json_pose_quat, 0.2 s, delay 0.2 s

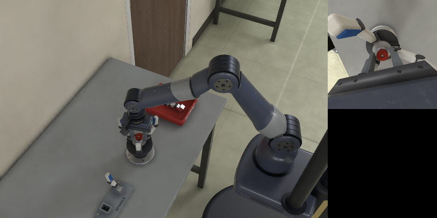R 571 176 121, 0 -1 -100, 96 27 0, 40. Camera 91 885 1315, 29 -57 -77, -89 -46 0
{"arm": {"position": [0.571, 0.176, 0.121], "rotation": [0.002, 0.604, 0.797, -0.003], "gripper": 0.040}}

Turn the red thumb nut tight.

{"arm": {"position": [0.572, 0.175, 0.155], "rotation": [0.004, 0.604, 0.797, 0.000], "gripper": 0.060}}
